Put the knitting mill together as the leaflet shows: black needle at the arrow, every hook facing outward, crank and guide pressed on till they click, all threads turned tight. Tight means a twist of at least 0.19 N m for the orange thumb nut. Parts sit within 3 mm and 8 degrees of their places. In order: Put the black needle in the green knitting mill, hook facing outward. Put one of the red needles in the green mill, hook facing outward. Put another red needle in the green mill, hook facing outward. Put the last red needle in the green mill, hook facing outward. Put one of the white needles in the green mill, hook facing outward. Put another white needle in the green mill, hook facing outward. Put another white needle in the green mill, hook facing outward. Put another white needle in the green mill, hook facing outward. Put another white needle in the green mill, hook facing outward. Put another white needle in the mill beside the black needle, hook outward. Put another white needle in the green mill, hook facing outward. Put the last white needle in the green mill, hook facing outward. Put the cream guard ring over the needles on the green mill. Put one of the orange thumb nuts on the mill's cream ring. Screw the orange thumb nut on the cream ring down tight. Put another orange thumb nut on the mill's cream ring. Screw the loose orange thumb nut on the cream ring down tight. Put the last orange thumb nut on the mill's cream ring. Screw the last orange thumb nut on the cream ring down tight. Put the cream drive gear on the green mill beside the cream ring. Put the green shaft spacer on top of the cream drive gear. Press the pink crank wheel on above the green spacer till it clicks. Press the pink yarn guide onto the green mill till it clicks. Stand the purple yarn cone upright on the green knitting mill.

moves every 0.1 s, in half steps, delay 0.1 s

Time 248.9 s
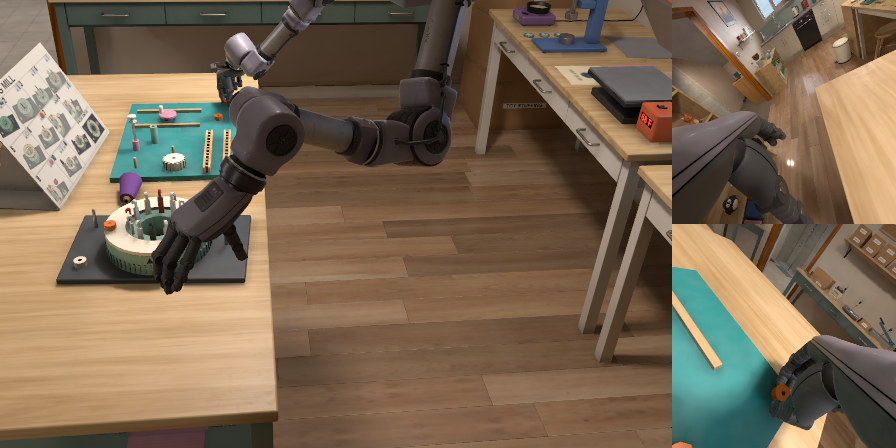C533 R425729770500600500456500590019t515530624i522563625m505563625r489540565l473538559e495628727 L457656460500600500588500548096t515512623i526395624m505394625r484394622l460398603e537633520

Rm500494498r500500497
Rt501509498r500500497l500500498
Rl500500498
Rr500501497l500500498
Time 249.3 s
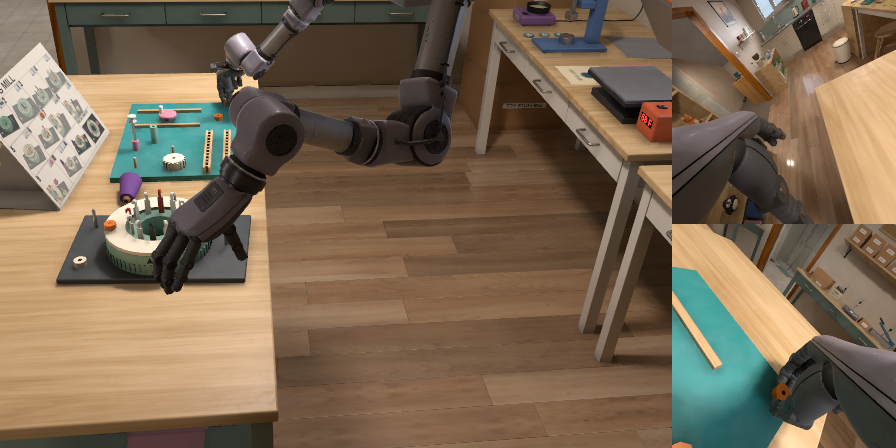C533 R425729770500600500456500590018t516530624i522563625m505563625r489540561l473538556e495628727 L457656460500600500588500548096t515512623i526395624m505394625r484394622l460398603e537633520

R500498500i500496499m500494498l500500498
R500482500t500510498r500501497l500501498
R498464501l500501498
R500450503t501511497m500493497r500501498l500501498
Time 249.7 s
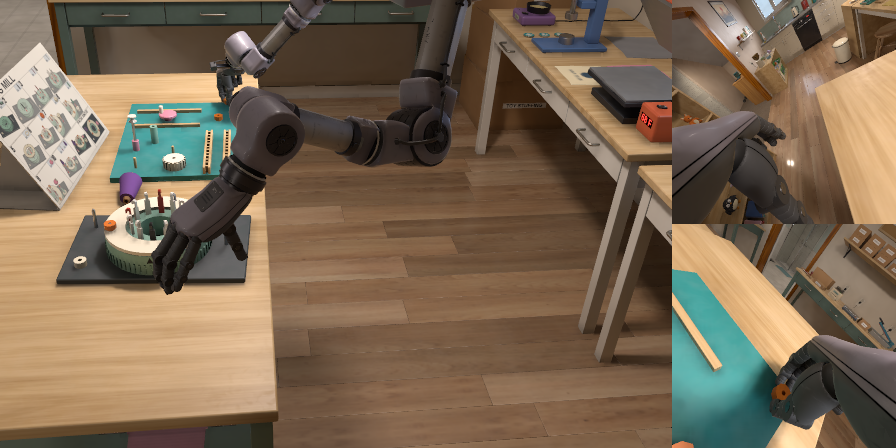C533 R425727770500600500456500590018t515530624i522562625m505563625r488541557l473538553e495627728 L457655460500600500588500548096t515512623i526395624m505394625r484394622l460398603e537633520

R500452500t501512497i500496499m500492497l500501498
R500470500i500495499r500501499
Rl500501499
R499500498500500500500
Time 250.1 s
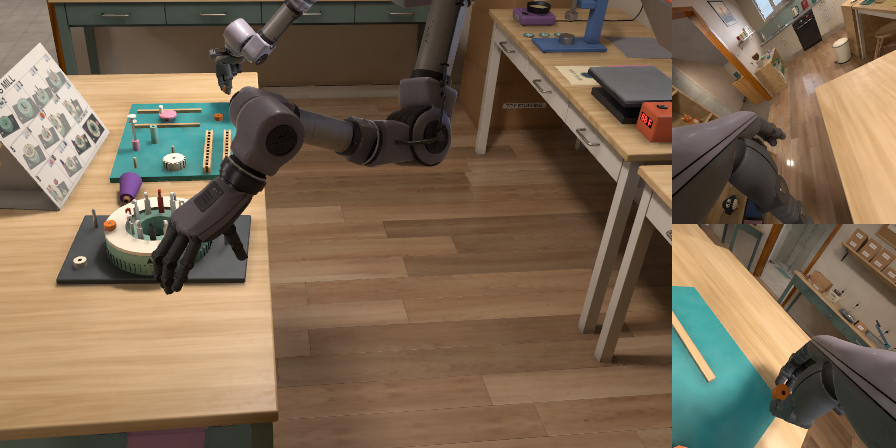C533 R424719770500600500456500590018t515530624i522562625m505563625r488543556l472539551e498618736 L457656460500600500588500548096t515512623i526395624m505394625r484394622l460398603e537633520

hold
R500500500
B500501501
B494502509
B484504524
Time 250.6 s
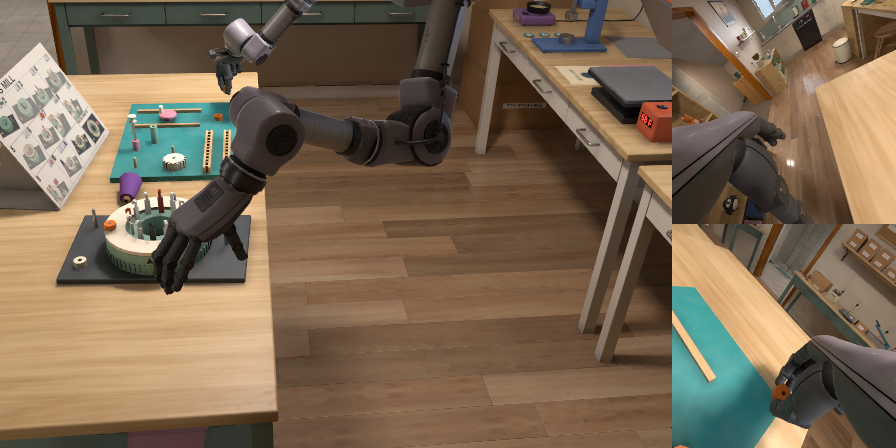C533 R424719770500600500456500590018t515530625i522562625m505563625r488543556l472540551e498618736 L457656460500600500588500548096t515512623i526395624m505394625r484394622l460398603e538633520

B471506541
B461508555
B453509565
B450510570
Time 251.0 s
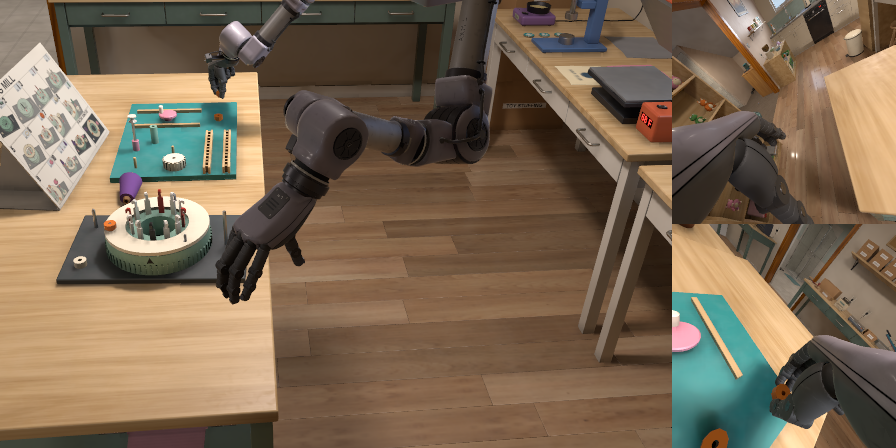C533 R419719760500600500447500585018t515530625i522562625m505563625r488543556l472540551e496618734 L485655455500600500582500557096t515512623i526395624m505394625r484394622l460398603e559633524

B451510570
B455509565
B460508557
B470506543
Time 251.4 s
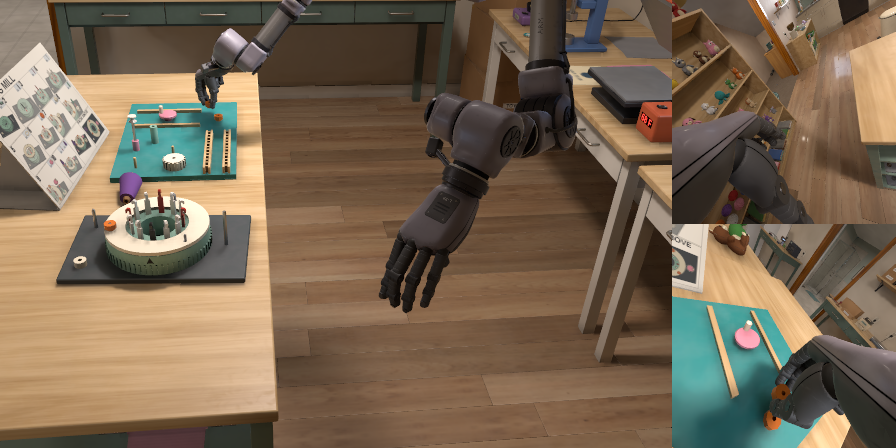C533 R415719741500600500431500572018t515530625i522562625m505563625r488543556l472540551e494618731 L540655455500600500569500572096t515512623i526395624m505394625r484394622l460398603e598633537

B482504527
hold
hold
hold
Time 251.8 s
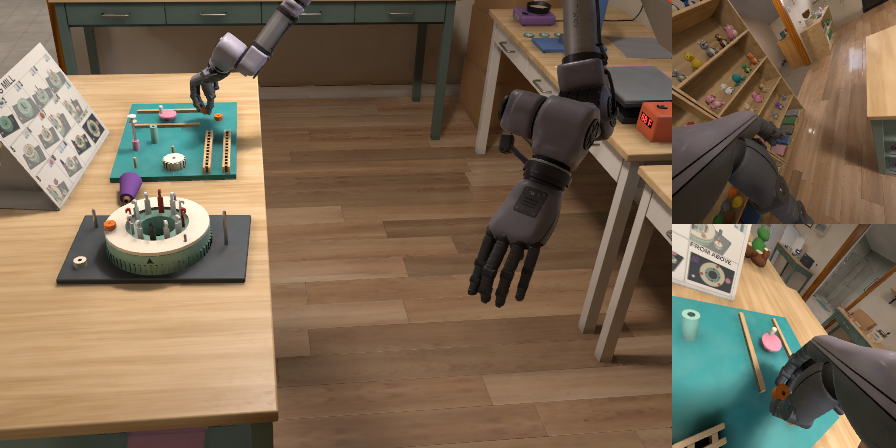C533 R413719732500600500425500566018t515530625i522562625m505563625r488543556l472540551e494618729 L564656459500600500563500578096t515512623i526395624m505394625r484394622l460398603e615633546

hold
hold
hold
R503496470500488500500
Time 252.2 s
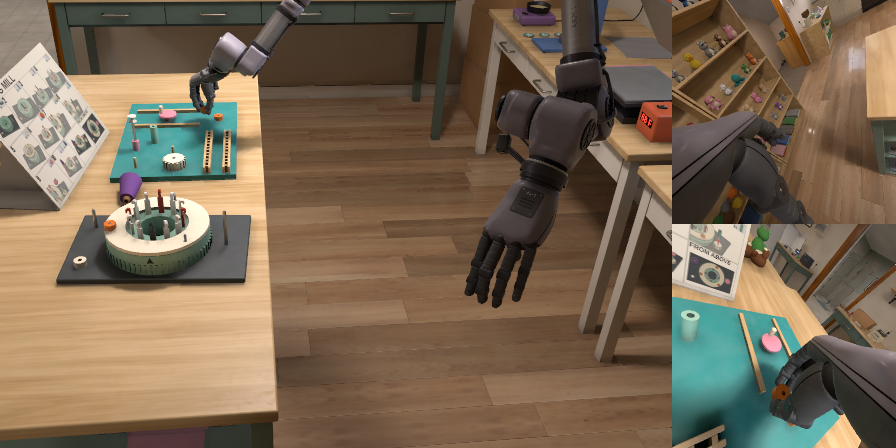C533 R413719733500600500425500566018t515530625i522562625m505563625r488543556l472540551e494618729 L562656459500600500563500578096t515512623i526395624m505394625r484394622l460398603e614633545

R507490435500476500500
R509486404500464500500
R510484386500456500500
R512482375500452500500
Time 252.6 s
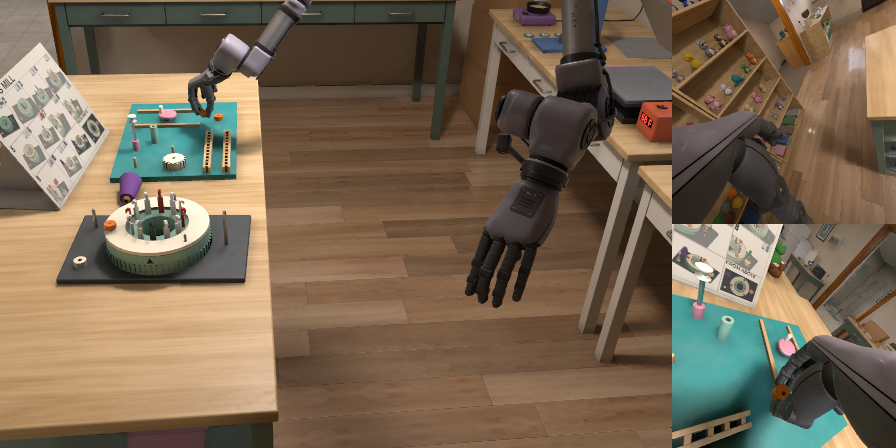C533 R414717721500600500416500554018t515530625i522562625m505563625r488543556l472540551e495617731 L563656459500600500563500578096t515512623i526395624m505394625r484394622l460398603e614633545

R512482375499450498500m500491496
R512482372497450500500
R510482376498450501500
R512482372498450501500
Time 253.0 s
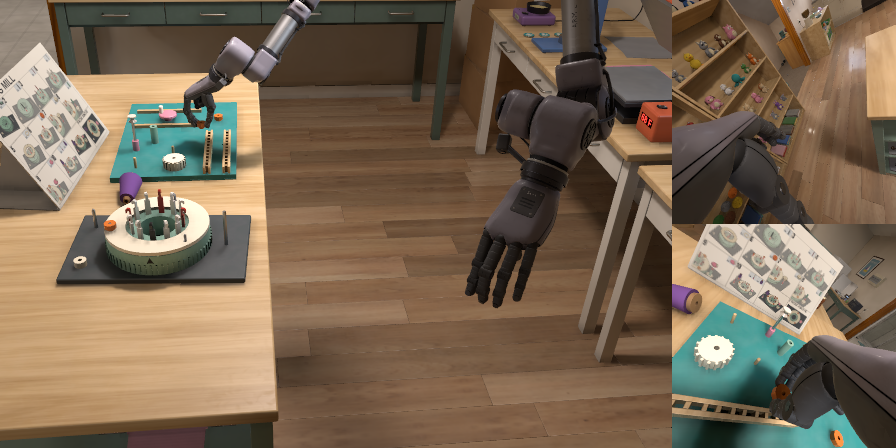C533 R417713695500600501402500521018t515530625i522562625m505562625r488543556l472540551e498621729 L563656459500600500563500578096t515512623i526395624m505394625r484394622l460398603e614633545

R511482373499450498500
R511482373499448498500
R510482376500450500500
R513482376500450500500
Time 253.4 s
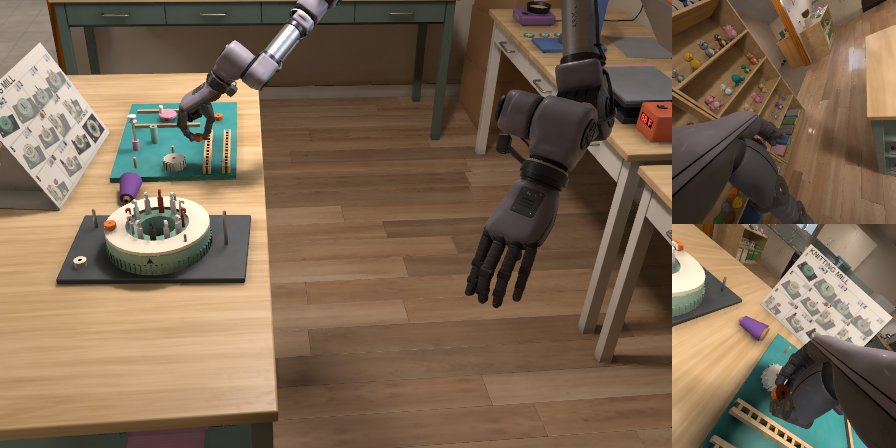C533 R419709668500600500401500484018t515530625i522562625m505562625r488543556l472540551e500629721 L563655459500600500563500578096t515512623i526395624m505394625r484394622l460398603e614633545

R512482375499450498500
R511480373499450498500
R512480375498454501500
R513482376500454500500
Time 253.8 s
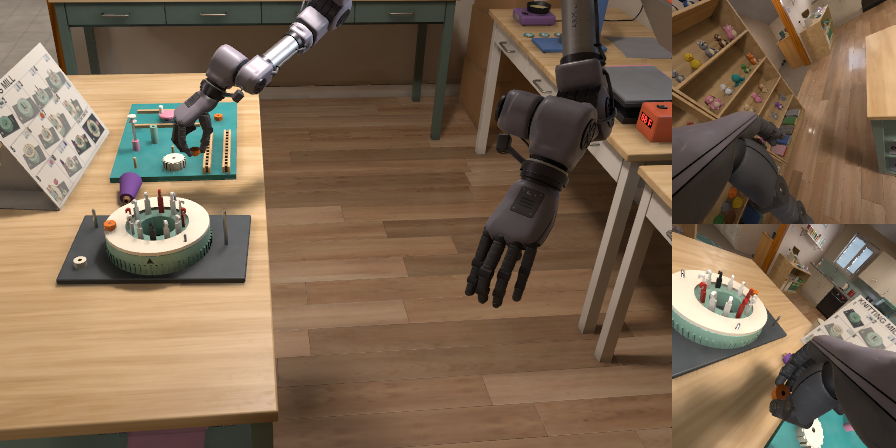C533 R422706641500600500413500450018t515530625i522562625m505562625r488543556l472540551e501638708 L563656459500600500563500578096t515512623i526395624m505394625r484394622l460398603e614633545

R512482375500452500500
R510480376500452500500
R512480375500452500500
R512480372499450498500
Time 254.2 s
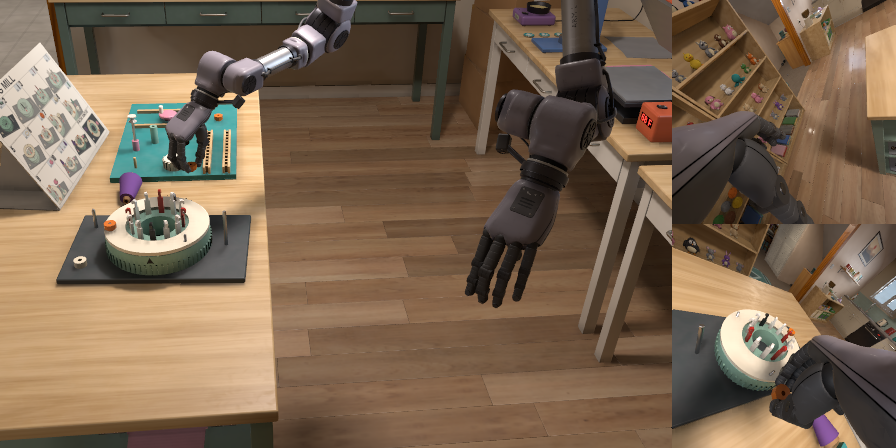C533 R424702615500600500434500425018t515530625i522562625m505562625r488543556l472540551e500646688 L563656459500600500563500578096t515512623i526395624m505394625r484394622l460398603e614633545

R510482376499452498500
R511480373500450500500
R512482377500452500500
R511490380500450500500
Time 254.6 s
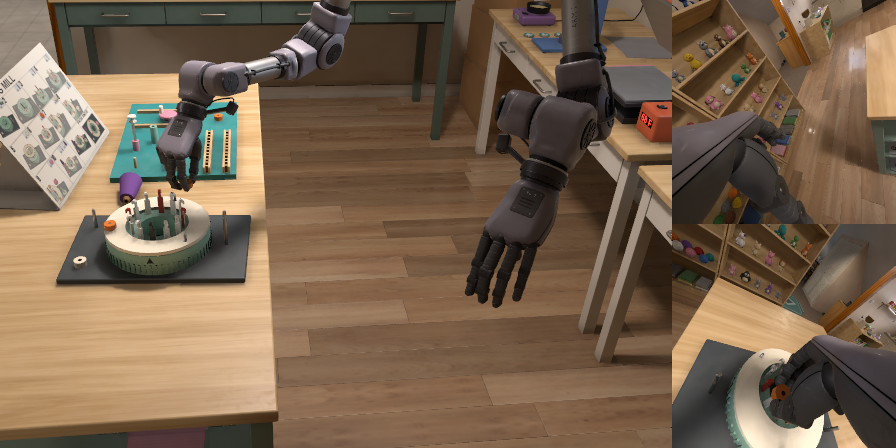C533 R427698589500600500465500406018t515530625i522562625m505562625r488543556l472540551e495646663 L563655459500600500563500578096t515512623i526395624m505394625r484394622l460398603e614633545

R509506391500454500500
R508536430500472500500
R505560466498490501500
R503560490
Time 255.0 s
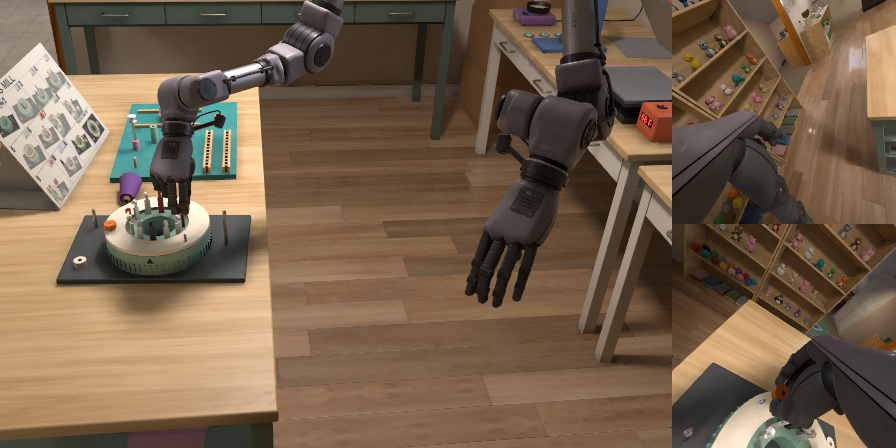C533 R429700567500600500495500400018t515530625i522562625m505562625r488543556l472540551e489640641 L563655459500600500563500578096t515512623i526395624m505394625r484394622l460398603e614633545

R499544498
R497520502
R500508503500500500500
hold
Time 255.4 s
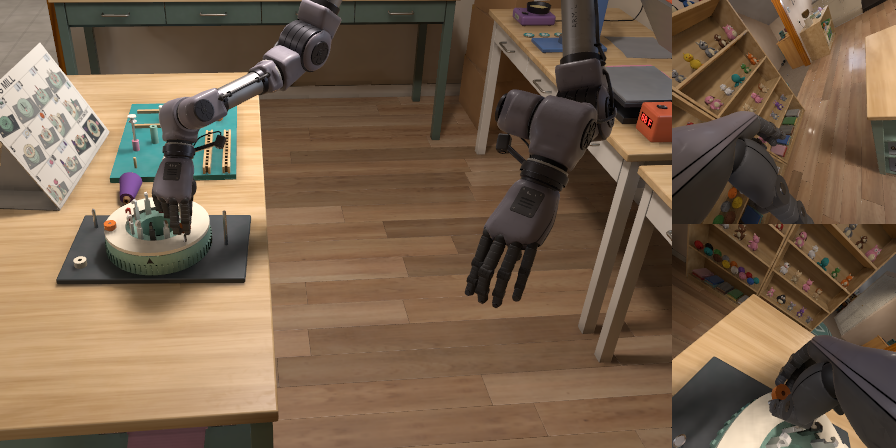C533 R429709566500600500495500400018t515530625i522562625m505562625r488543556l472540551e488638638 L563655459500600500563500578096t515512623i526395624m505394625r484394622l460398603e614633545

hold
hold
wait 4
R500502500
R498506501500500503500
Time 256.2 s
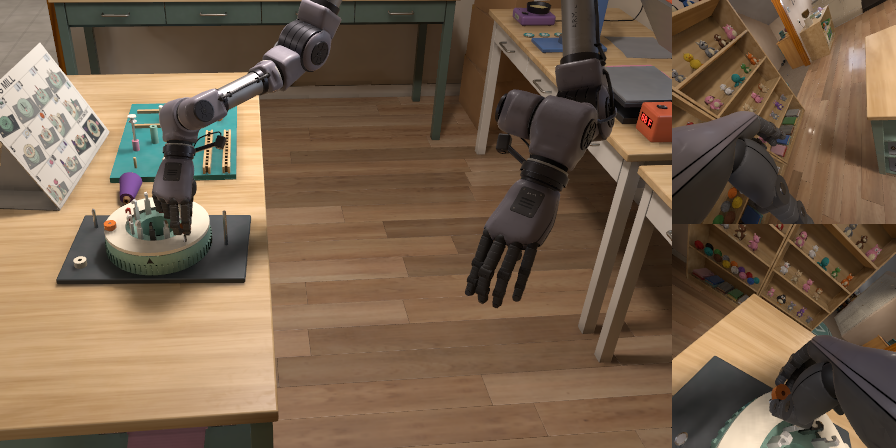C533 R429709566500600500495500400018t515530625i522562625m505562625r488543556l472540551e488638638 L563655459500600500563500578096t515512623i526395624m505394625r484394622l460398603e614633545

R498508501498500504500
R500510503
R500512500
R500512500
